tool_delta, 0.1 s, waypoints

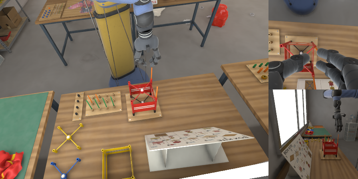R 40 539 581, 8 99 10, 99 -9 12, 14, tips 0 -19 176, 15 17 178, -15 17 178. Base. Camera 869, -5 80 60, 100 7 0

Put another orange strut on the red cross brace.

R496469506500499500501t500500500i500501500m500500500 B500500500
